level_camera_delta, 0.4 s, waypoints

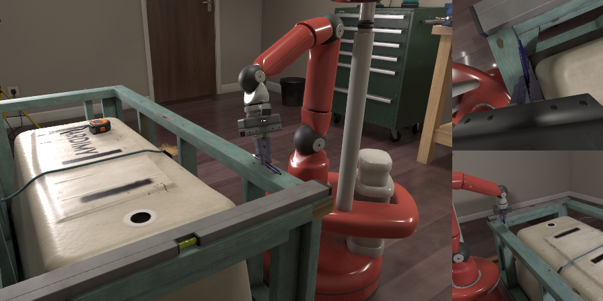R 101 409 937, 14 94 -32, -91 -1 -42, 10. Camera 1036, -1 38 93, 100 1 0

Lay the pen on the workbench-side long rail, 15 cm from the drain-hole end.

R546504482501484499491
